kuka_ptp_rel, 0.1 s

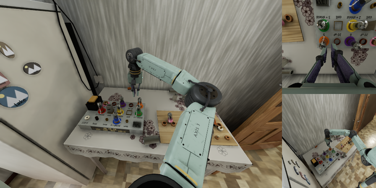R joints 20 104 -77 90 -76 102 -122, 701 235 177, 0 0 -100, -25 97 0, 12. Torso joints 573. Base. Head 20 38. Camera 237 29 565, 74 27 -62, 34 -94 0

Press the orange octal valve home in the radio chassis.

PTP_REL {A1 1.00, A2 0.14, A3 -0.87, A4 0.67, A5 0.21, A6 -1.01, A7 -0.56}
